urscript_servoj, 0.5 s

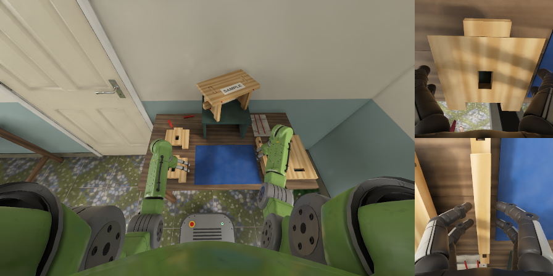R joints 22 -2 37 62 139 119 27, 476 -358 47, 0 0 -100, 0 100 0, 40, tips 18 -28 147, 18 28 147, -18 28 147, -18 -28 147. L joints 1 -27 50 74 40 -119 130, 410 201 41, 0 0 -100, 0 -100 0, 126, tips 18 96 131, 18 -96 132, -18 -96 132, -18 96 132. Torso joints 778. Base. Camera 104 -2 833, 55 -1 -83, -1 -100 0
servoj([0.3858, -0.0406, 0.6491, 1.0804, 2.4334, 2.0841, 0.4770]) # right
rq_move(174) # right
set_thumb([0.018, -0.028, 0.147]) # right
set_index([0.018, 0.028, 0.147]) # right
set_middle([-0.018, 0.028, 0.147]) # right
set_ring([-0.018, -0.028, 0.147]) # right
servoj([0.0102, -0.4728, 0.8669, 1.2919, 0.7038, -2.0786, 2.2646]) # left
rq_move(0) # left
set_thumb([0.018, 0.096, 0.131]) # left
set_index([0.018, -0.096, 0.132]) # left
set_middle([-0.018, -0.096, 0.132]) # left
set_ring([-0.018, 0.096, 0.132]) # left
set_torso([0.778])
set_base([0.000, 0.000, 0.0000])

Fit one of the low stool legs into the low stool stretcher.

servoj([0.3868, -0.0435, 0.6520, 1.0823, 2.4316, 2.0871, 0.4744]) # right
rq_move(210) # right
set_thumb([0.018, -0.022, 0.145]) # right
set_index([0.018, 0.020, 0.145]) # right
set_middle([-0.018, 0.020, 0.145]) # right
set_ring([-0.018, -0.020, 0.145]) # right
servoj([0.0115, -0.4737, 0.8678, 1.2927, 0.7046, -2.0797, 2.2640]) # left
set_thumb([0.018, 0.084, 0.141]) # left
set_index([0.018, -0.083, 0.141]) # left
set_middle([-0.018, -0.083, 0.141]) # left
set_ring([-0.018, 0.083, 0.141]) # left
set_base([0.000, 0.000, -0.0001])
